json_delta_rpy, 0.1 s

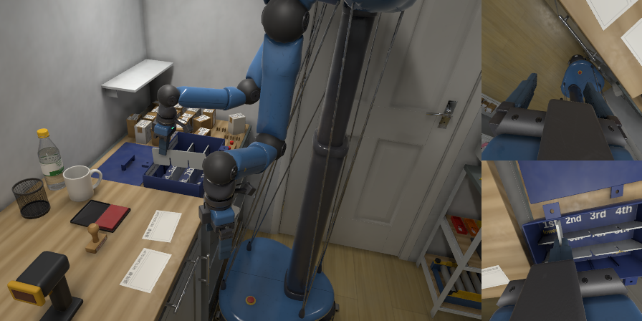R 479 112 982, 15 0 -99, 0 -100 0, 3. L 160 510 1000, 0 0 -100, 56 -83 0, 94. Base. Camera 11 1117 1639, 14 -83 -53, -98 -21 6

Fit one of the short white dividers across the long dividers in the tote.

{"right": {"position": {"x": 0.5, "y": 0.2, "z": -3.3}, "grip": 0.00}}
